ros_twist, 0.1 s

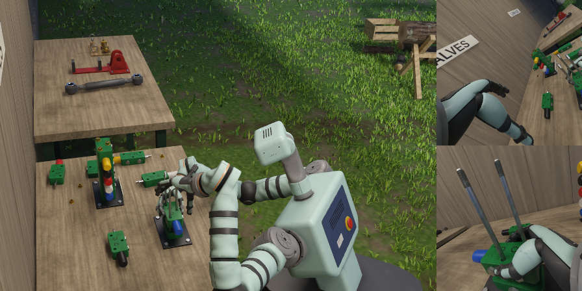R 557 154 84, -64 66 -41, 72 70 0, 46, tips 12 11 105, 18 70 105, 4 70 105. L 420 364 318, 33 0 -94, -94 1 -33, 81, tips 13 10 103, 18 -89 104, 3 -90 105. Base. Camera -170 1319 1157, 38 -77 -51, -89 -46 4

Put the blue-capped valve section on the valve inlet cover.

right_twist: {linear: {x: 0.000, y: -0.001, z: -0.058}, angular: {x: 0.00, y: 0.00, z: 0.00}}
right_gripper: {position: 0.031}
right_thumb: {thumb_x: 0.000, thumb_y: 0.000, thumb_z: 0.000}
right_index: {index_x: 0.000, index_y: 0.000, index_z: 0.000}
right_middle: {middle_x: 0.000, middle_y: 0.000, middle_z: 0.000}
left_twist: {linear: {x: 0.000, y: 0.000, z: 0.000}, angular: {x: 0.00, y: 0.00, z: 0.00}}
left_gripper: {position: 0.081}
left_thumb: {thumb_x: 0.000, thumb_y: 0.000, thumb_z: 0.000}
left_index: {index_x: 0.000, index_y: 0.000, index_z: 0.000}
left_middle: {middle_x: 0.000, middle_y: 0.000, middle_z: 0.000}
cmd_vel: {linear: {x: 0.000, y: 0.000}, angular: {z: 0.00}}
